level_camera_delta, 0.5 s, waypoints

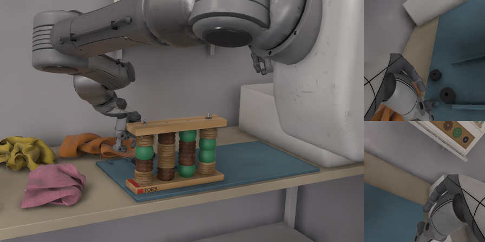R 210 226 1387, 0 100 0, -22 0 97, 10, tips 17 32 123, 18 69 123, 7 47 80, -11 43 71. L -129 445 1398, 4 100 6, -54 7 -84, 9, tips 17 -32 122, 18 -69 123, 7 -47 80, -11 -44 71. Base. Camera 1288, 1 25 97, 100 -3 0

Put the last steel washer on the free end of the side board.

R500500500500500500499t500499500i500500500m500500500r500500499 L499522499501500500499t500500500i499500500m500500500r500500500 B500500500
